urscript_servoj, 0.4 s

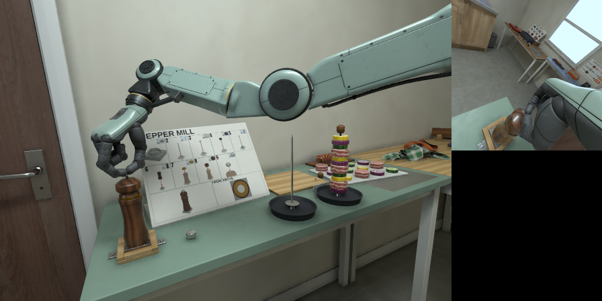R joints -1 67 41 36 -97 -67, 813 136 187, 0 0 -100, 23 97 0, 0, tips 23 46 128, 25 66 130, 8 54 76, -14 51 67. Torso joints 589. Base. Camera 404 488 325, 40 -90 -19, -92 -39 -6
servoj([-0.0156, 1.1752, 0.7229, 0.6296, -1.6901, -1.1764])
rq_move(255)
set_thumb([0.023, 0.046, 0.128])
set_index([0.025, 0.066, 0.130])
set_middle([0.008, 0.054, 0.076])
set_ring([-0.014, 0.051, 0.067])
set_torso([0.589])
set_base([0.000, 0.000, 0.0000])

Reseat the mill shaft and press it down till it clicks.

servoj([-0.0162, 1.1754, 0.7220, 0.6270, -1.6902, -1.1767])
rq_move(245)
set_thumb([0.022, 0.038, 0.128])
set_index([0.024, 0.075, 0.130])
set_middle([0.008, 0.053, 0.080])
set_ring([-0.014, 0.050, 0.071])
